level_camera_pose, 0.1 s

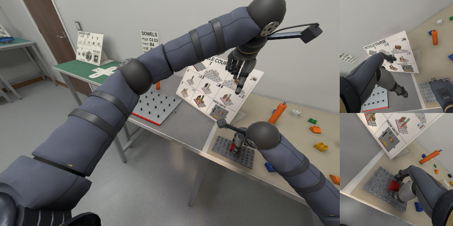R 274 456 322, -3 100 2, 50 0 87, 25, tips 14 27 124, 23 67 125, 7 67 125, -10 43 56, -22 41 51. L 243 214 420, 0 100 0, -37 0 -93, 96, tips 15 12 123, 23 -106 124, 6 -106 125, -10 -40 67, -21 -39 60. Base. Head 22 40. Camera 487, 0 64 77, 100 0 0
R569614331497600502550500587025t500500500i500500500m500500500r500500500l500500500 L561553355500600500463500407096t500500500i500500500m500500500r500500500l500500500 B500500500 E500500

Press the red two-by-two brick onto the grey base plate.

R569616331497600502550500587011t504535485i498481493m499482492l501499501 Lr499500500l500501500
